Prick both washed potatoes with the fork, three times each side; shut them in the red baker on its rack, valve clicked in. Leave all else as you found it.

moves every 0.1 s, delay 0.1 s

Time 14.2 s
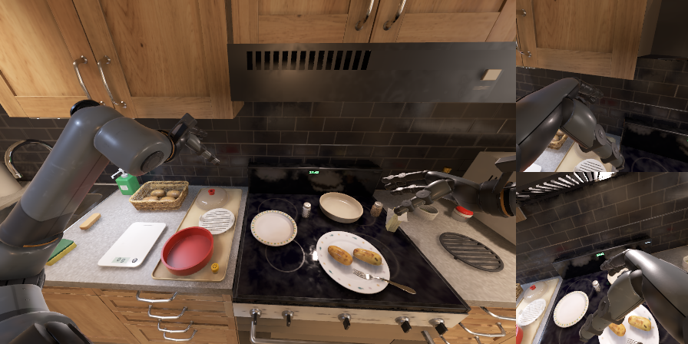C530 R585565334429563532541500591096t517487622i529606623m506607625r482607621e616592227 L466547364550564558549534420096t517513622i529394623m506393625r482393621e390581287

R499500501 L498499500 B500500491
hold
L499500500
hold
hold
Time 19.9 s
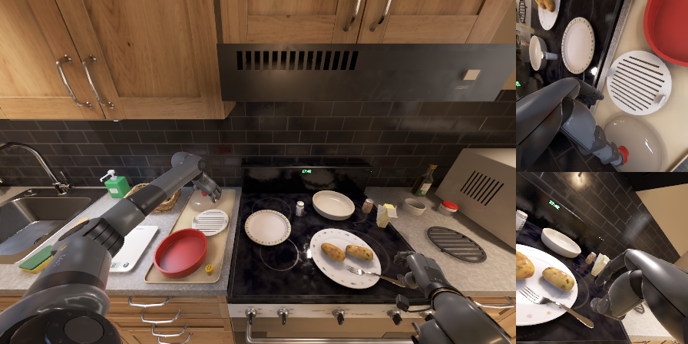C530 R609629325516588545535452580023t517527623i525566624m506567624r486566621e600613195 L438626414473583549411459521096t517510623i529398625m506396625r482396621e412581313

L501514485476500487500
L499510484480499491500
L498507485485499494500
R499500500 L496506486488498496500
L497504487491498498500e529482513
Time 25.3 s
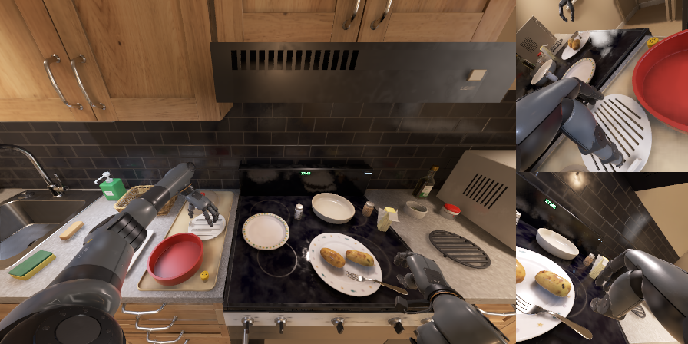C530 R609630325517586548535449579023t517527623i525566624m506567624r486566621e599614194 L437644393497600500405497531096t517510623i529398625m506396625r482396621e420582317

R502528490519498493500 L501511499
R501530489519498493500 L502511499
R500527490516498494500 L500510500
R499526491513498495500 L499509500
R500525495510498496500 L500511500
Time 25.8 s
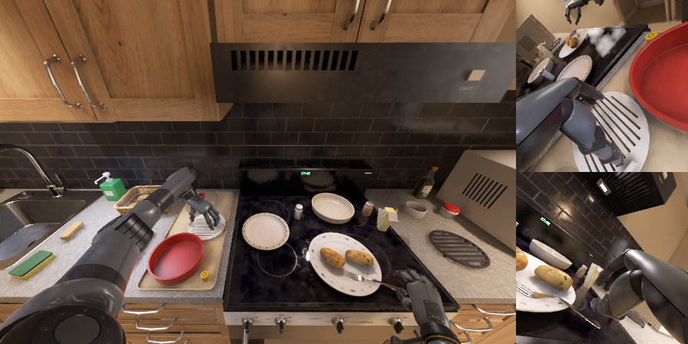C530 R610642321523565572525424561023t517527623i525566624m506567624r486566621e564629190 L438649392497600500405497531096t517510623i529398625m506396625r482396621e423584319

R501520499507499497500 L501514500t500499501i500499500m500501500r500501500
R502514501 L501512500t500504499i501494498m500496499r500496499
R502509502 L501506500t500510495i501488494m500490496r499490496
R501505502 Lt500515493i502485492m500487494r499488495
Lt500518491i502486491m500482489r499486492
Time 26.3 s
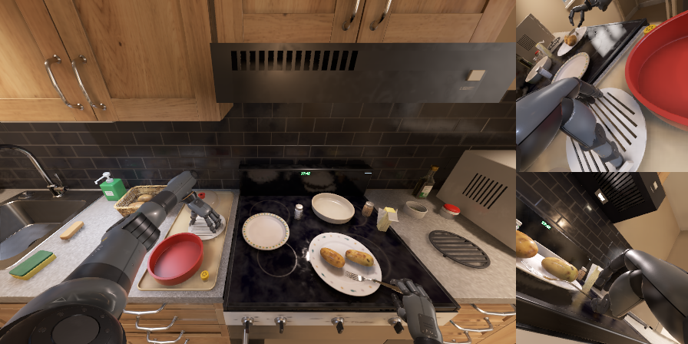C530 R611650321525558578521419554023t517527623i525566624m506567624r486566621e545632200 L438654393498600500405498531096t517513622i529393623m506393623r482392620e426584320

R500500501 Lt500516492m500484490
L499501500t501517491i501492494m500493496r499489493
Lt502517490i500498498m500501501
R500500500 Lt503518489r499486493
Lt503519488m500503502r498484492
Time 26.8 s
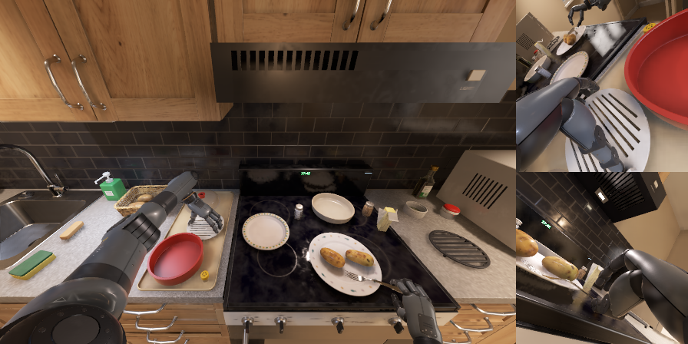C530 R611651321525558577521419554023t517527623i525566624m506567624r486566621e545632200 L438654392497600500405497531096t515520619i531378614m506375614r482390616e426585320

R500501500e502501498 Lt504521486r498482491
R500503500e503501498 Lt504523485r498480490
R500504500e502500499 Lt505525483r498478488
R500505500e501500500 Lt505526482r498476487
R500505500e501500500 Lt506527481r497475486
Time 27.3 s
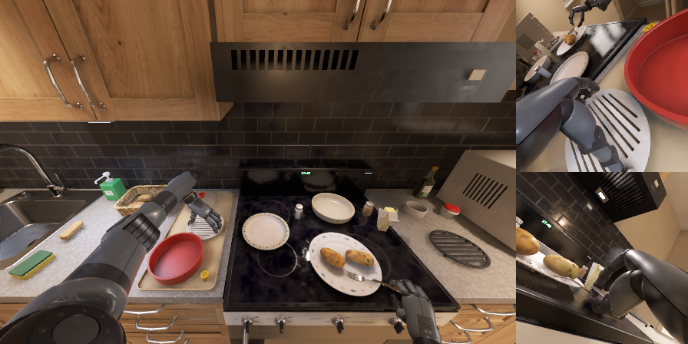C530 R611652321525558577521419555023t517527623i525566624m506567624r486566621e546632200 L438654392497600500405497531096t515521618i531380615m506378616r482390617e426585320

R500505500e501500500 Lr497473484
R499505501e501500500 Lt507528480r497471483
R499506500e501500500 Lt507529479r497470481
R500500500 L500500500500500500500r497468480
Rt500496501 Lt508531478r497467478
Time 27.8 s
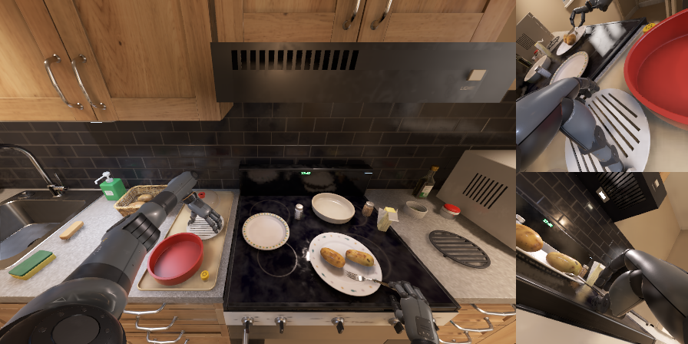C530 R611654321525558577521419554020t517531623i525566624m506567624r486566621e547632200 L438654392497600500405497531096t515520618i531380615m506378616r482389616e426585320

Lr496465476
Lt509531478r496465474
Lr496464473
Rt500497501 Lt510532477
Lr496464473
Lt511532477
hold
Lt512532477
Rt500496500
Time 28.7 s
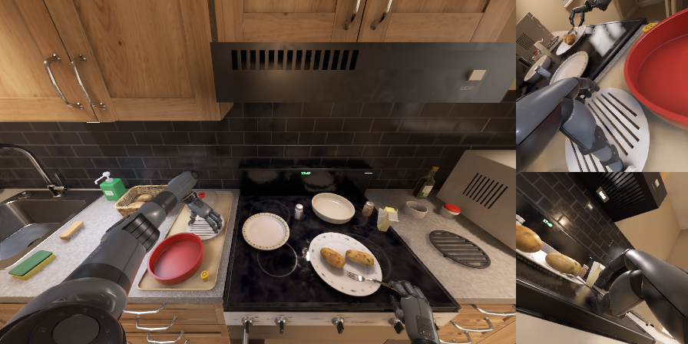C530 R611654321525558577521419555022t517528624i525566624m506567624r486566621e547632199 L438654392497600500405497531096t515518619i531380615m506378616r481387616e426585320

Lt512533477
Lt512533476
Lt512533476
Rt500495501
hold
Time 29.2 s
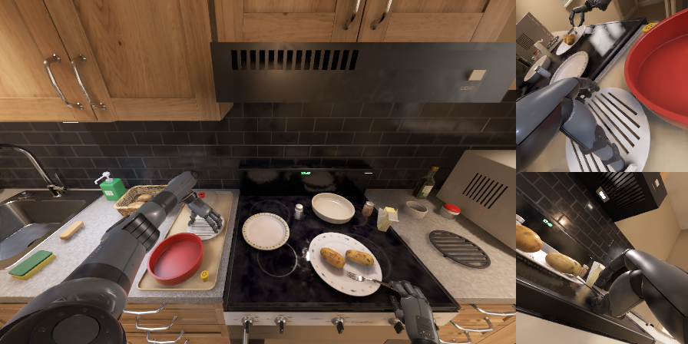C530 R611654321525558577521419555023t517528623i525566624m506567624r486566621e547632199 L438654392497600500405497531096t518518620i531380615m506378616r481387616e426585320

hold
Lt512534476
Rt500495501
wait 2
R501501502 Lt510531478i500503502m500503502r496466476
R502501505 L500500500t510535474i500498498m500498498r496465473
R504502509t499495501 L500497500t510536474
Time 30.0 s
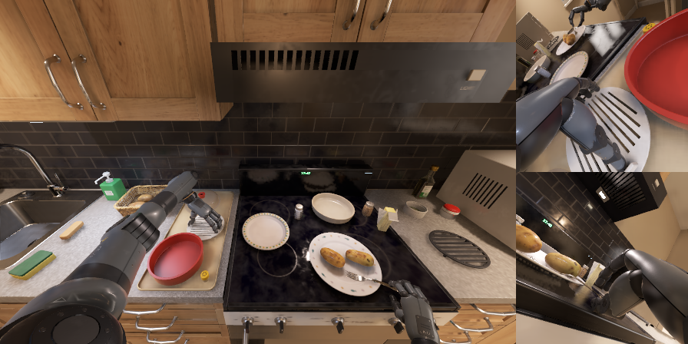C530 R611653321525558577521419555023t517527624i525566624m506567624r486566621e547632200 L438654393497600500405497531096t519517620i531381615m506380616r481387616e426585320

R506502512501500500500t499495501 L501490500m500497498
R505502510 L500476501t509536473
R503502506 L500465501
R502502503 L500464499t508536473
Rt499500500i500499500m500498500r500497500 L499470497500499500500
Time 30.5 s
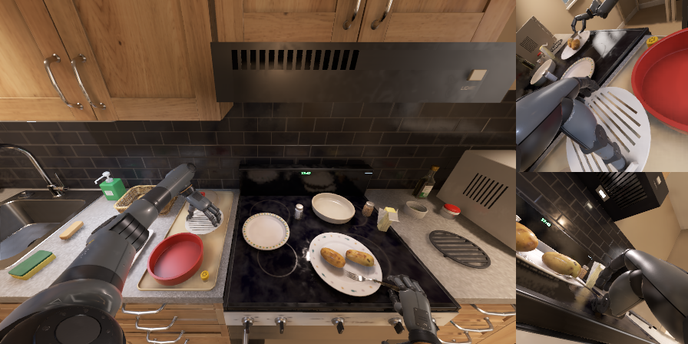C530 R613653326524558578521418554023t517528624i525566624m506567624r486566621e549632204 L438643392497600500405497531096t520517620i531378613m506377614r481387616e421583318

Rt500504500i500497500m500496500r500495500 L496483488500497500500
Rt500505500m500496500r500494500 L491495475500495499500t507536474
Rt500504500i500497500m500496500r501494500 L485500461500492499500e451498457
Rt500504500i500496500m500496500r501494500 L481500451500490500500
Rt500504500m500496500r501494500 L481501447500489499500
